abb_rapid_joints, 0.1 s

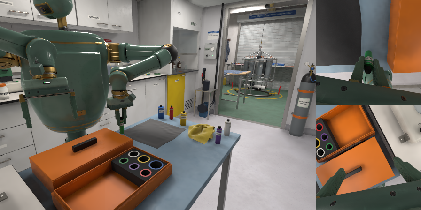R joints -59 147 62 125 103 -79 115, 428 -128 199, 33 0 -94, 0 -100 1, 110. L joints 97 40 -116 135 98 -85 123, 299 147 79, 0 -1 -100, 0 -100 1, 19. Torso joints 388. Base. Camera 1013 -168 391, -77 57 -29, 59 80 0
T_ROB_R: MoveAbsJ [-58.5,146.7,61.9,125.2,103.2,-79.3,114.6], vmax, fine, tool0;
T_ROB_R: g_MoveTo 110.0;
T_ROB_L: MoveAbsJ [96.8,39.7,-115.7,135.4,97.6,-85.1,122.5], vmax, fine, tool0;
T_ROB_L: g_MoveTo 19.0;
Set_torso [388.2];
Set_base [0.0,0.0,0.0];

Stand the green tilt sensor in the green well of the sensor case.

T_ROB_L: MoveAbsJ [104.6,40.2,-112.9,137.2,108.0,-86.9,121.7], vmax, fine, tool0;
T_ROB_L: g_MoveTo 14.0;
Set_base [0.0,-0.2,0.0];
